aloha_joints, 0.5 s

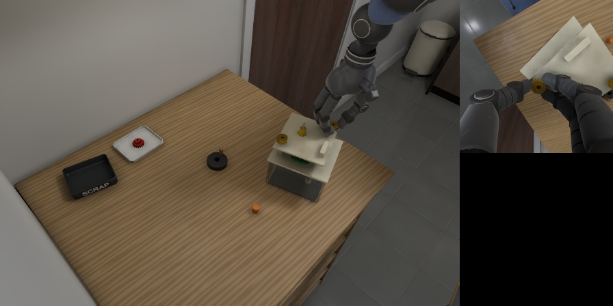R joints 135 46 -120 131 -74 25 116, 569 -239 174, 1 1 -100, 58 81 1, 15, tips 0 -19 177, 15 18 178, -15 20 178. Torso joints 591. Base. Camera 386 428 754, 41 -53 -74, -77 -63 3
[2.363, 0.809, -2.088, 2.294, -1.285, 0.440, 2.029, 0.10, 0.000, -0.019, 0.177, 0.015, 0.018, 0.178, -0.015, 0.020, 0.178, 0.591, 0.000, 0.000, 0.000]

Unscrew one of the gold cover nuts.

[2.377, 0.802, -2.113, 2.289, -1.267, 0.441, 1.080, 0.00, 0.000, -0.011, 0.174, 0.015, 0.010, 0.175, -0.015, 0.012, 0.175, 0.592, 0.000, 0.000, 0.000]
